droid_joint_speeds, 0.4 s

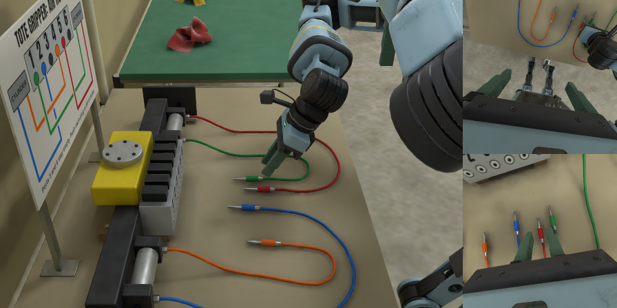R joints 111 36 -103 124 -132 81 -84, 483 -128 72, 50 -2 -87, -2 -100 1, 28. L joints 142 23 -70 116 126 -105 101, 309 66 377, 0 0 -100, 0 -100 0, 110. Torso joints 412. Camera 537 752 713, 2 -82 -57, -100 -2 -2

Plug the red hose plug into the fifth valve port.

[-0.20, -0.08, -0.18, -0.16, -0.31, -0.18, 0.11, 0.75, 0.01, 0.00, 0.00, 0.00, 0.00, 0.00, 0.00, 0.00, -0.001]
